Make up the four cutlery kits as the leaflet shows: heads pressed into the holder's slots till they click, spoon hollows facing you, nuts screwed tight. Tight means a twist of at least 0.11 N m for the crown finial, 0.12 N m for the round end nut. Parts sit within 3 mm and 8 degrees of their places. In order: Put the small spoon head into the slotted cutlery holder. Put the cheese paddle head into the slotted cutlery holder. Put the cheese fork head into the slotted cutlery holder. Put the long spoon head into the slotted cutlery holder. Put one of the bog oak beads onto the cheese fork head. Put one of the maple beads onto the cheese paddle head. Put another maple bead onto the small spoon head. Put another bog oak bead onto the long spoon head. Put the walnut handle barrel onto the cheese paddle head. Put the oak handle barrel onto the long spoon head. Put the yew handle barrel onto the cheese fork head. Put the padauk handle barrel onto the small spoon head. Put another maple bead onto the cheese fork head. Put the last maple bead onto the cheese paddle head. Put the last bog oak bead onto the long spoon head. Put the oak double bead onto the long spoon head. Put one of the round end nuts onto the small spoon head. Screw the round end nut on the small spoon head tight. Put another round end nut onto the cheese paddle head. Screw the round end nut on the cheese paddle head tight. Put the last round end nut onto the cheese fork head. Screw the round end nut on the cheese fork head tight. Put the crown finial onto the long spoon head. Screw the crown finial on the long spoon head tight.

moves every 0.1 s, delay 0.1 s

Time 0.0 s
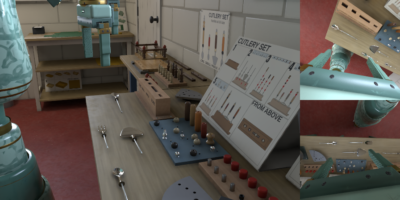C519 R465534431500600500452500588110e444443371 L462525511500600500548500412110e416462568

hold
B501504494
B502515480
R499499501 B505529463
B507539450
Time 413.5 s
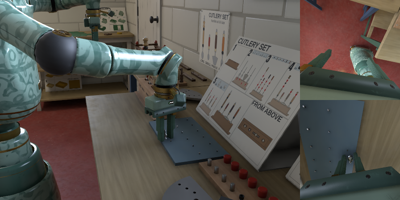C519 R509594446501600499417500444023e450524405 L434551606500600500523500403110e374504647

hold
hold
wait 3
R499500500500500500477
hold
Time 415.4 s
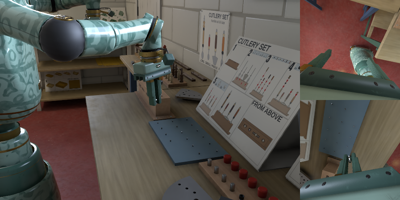C519 R500570468510599497435504424013e454515408 L434551606500600500523500403110e374504647

R487472545498485495500
R488473546498485495500
R490474548498484495500
R491475548498484494500
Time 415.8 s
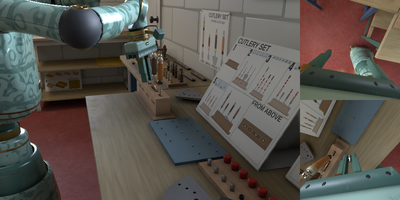C519 R495559485518598497452506413013e460512416 L434551606500600500523500403110e374504647

R491475549498484494500
R492475549498484495500
R493475549498484495500
R494476549498484494500
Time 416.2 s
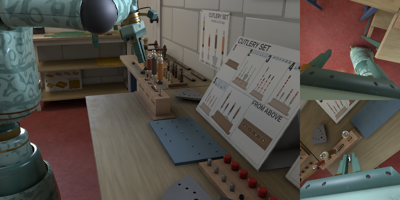C519 R491548507527596499475506403013e467506433 L434551606500600500523500403110e374504647

R495477550498484494500
R497478552498483494500
R499480552499483494500
R500482549499485494500
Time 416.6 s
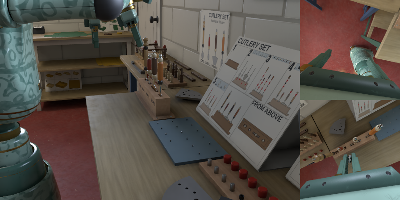C519 R489539530535594503501503400013e469500453 L434551606500600500523500403110e374504647

R501484543499487494500
R500487534500489495500
R500491525500491497500
R501494517500494498500
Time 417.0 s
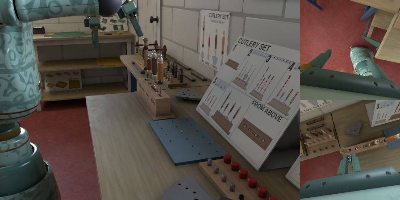C519 R489532547540591508520500402013e467498470 L434551606500600500523500403110e374504647

R501496511500497498500
hold
hold
hold
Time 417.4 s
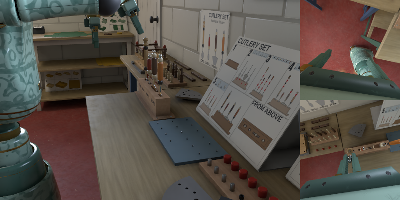C519 R489531551542590510524499403013e466498475 L434551606500600500523500403110e374504647

hold
R499499500
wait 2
R500500500
R501501500
R503501501
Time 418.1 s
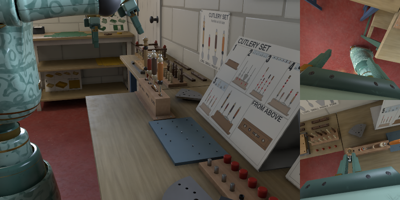C519 R489531551542590510524499403013e466498475 L434551606500600500523500403110e374504647

R504501501
R504502501501500500500
R504502501
R504502501
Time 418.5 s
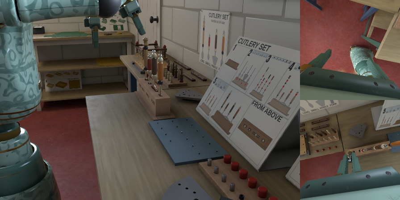C519 R491532552541590510524500403013e466499475 L434551606500600500523500403110e374504647

R503502501
R503502500
R502502500
hold
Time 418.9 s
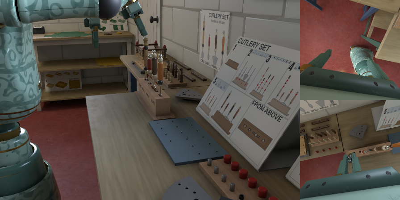C519 R492533552542590510524500403013e466500476 L434551606500600500523500403110e374504647

R499501500
R499501500
R500502499e500505501
hold
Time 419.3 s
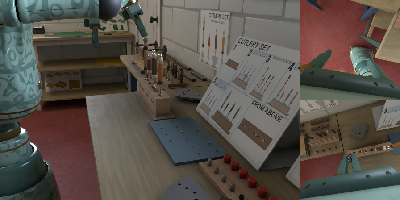C519 R493534553542590510524500403013e466501476 L434551606500600500523500403110e374504647

R500501500
R499500500
hold
hold
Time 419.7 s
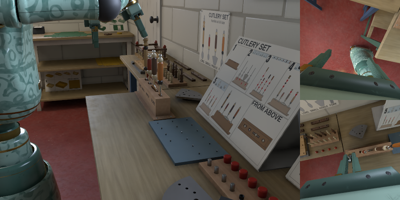C519 R492534553542590510524500403013e466502476 L434551606500600500523500403110e374504647

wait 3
R501499500
hold
R501499500
R501500500
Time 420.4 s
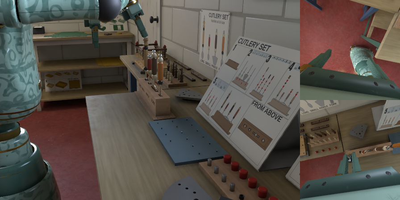C519 R493534553541590510524500403013e466502476 L434551606500600500523500403110e374504647

R501500500500500502500
R500501500499500505500
R500501500497500510500
R500501500496500515500
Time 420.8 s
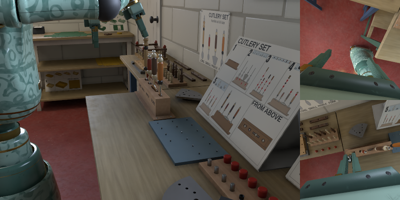C519 R493534553536593509524500403013e465502477 L434551606500600500523500403110e374504647

R500501500496500517500
R500501500497500517500
R499501500497500516500
R499501500497500515500
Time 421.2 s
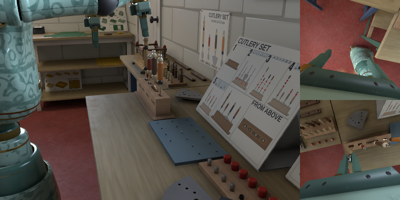C519 R493535553511599503524500403013e463498484 L434551606500600500523500403110e374504647

R500501500498500509500
hold
hold
R500501500500504500500
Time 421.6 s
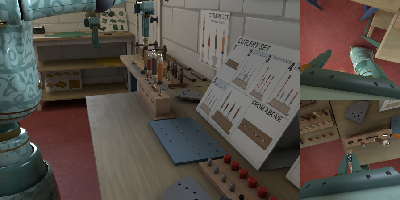C519 R493535553500600500524500403013e459496490 L434551606500600500523500403110e374504647

R499501500500522500500
R499501500500541500500
R500501499500549500500
R500501499500552500500
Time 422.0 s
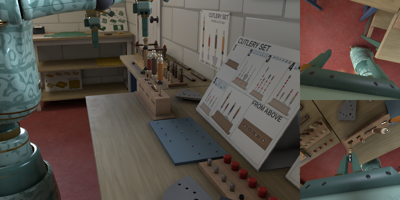C519 R493535553500600500482500402013e460495489 L434551606500600500523500403110e374504647

R500500499500552500500
R500500500500552500500
R500501500500551500500
R499501500500551500500
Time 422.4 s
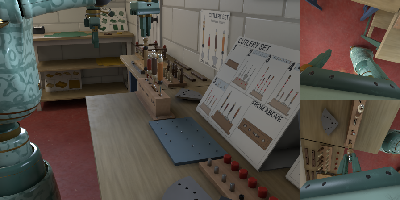C519 R493535553501600500417501444013e460492489 L434551606500600500523500403110e374504647

R499500500500551501500
R500500500501551501500
R500501500500551500500
R499500499500551500500
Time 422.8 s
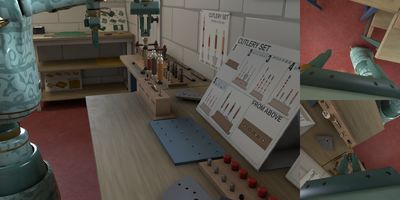C519 R493535553500600500404500529013e459488489 L434551606500600500523500403110e374504647

R499500499500551500500
R500500499500551500500
R500501500500551500500
R500500500500551500500
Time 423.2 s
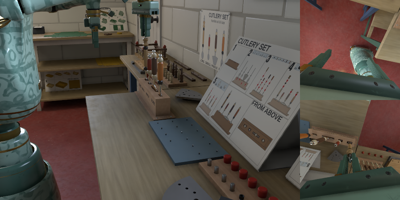C519 R493535552501600500444500583013e459485488 L434551606500600500523500403110e374504647

R499500500500551500500
R499500500500551500500
R499500499501551500500
R500501499501551500500
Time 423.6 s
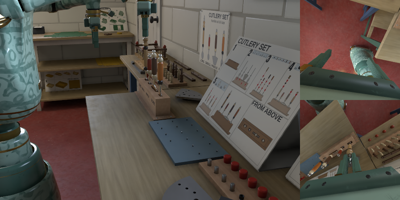C519 R493535552501600500519500598013e457482489 L434551606500600500523500403110e374504647

R500500499500551501500
R500500500500547501500
R500500501500529500500
R500500500500510500500
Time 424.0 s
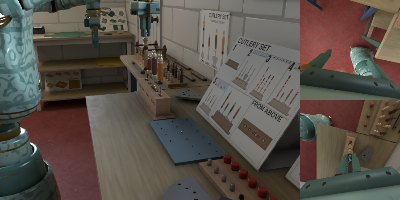C519 R493535552500600500579500561013e456480489 L434551606500600500523500403110e374504647

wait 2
R500499500
hold
R499499499
R499499499
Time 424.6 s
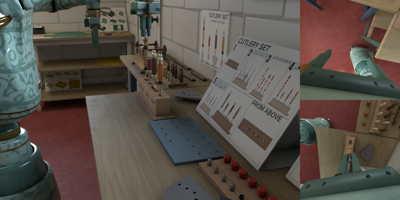C519 R493535552500600500581500558013e456479489 L434551606500600500523500403110e374504647

hold
hold
R500499500e501504499
R500498500e501504498
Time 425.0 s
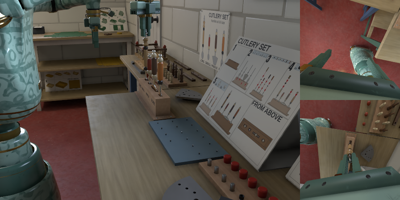C519 R493534552500600500581500558013e456479489 L434551606500600500523500403110e374504647

Re501503500
hold
hold
R499494500
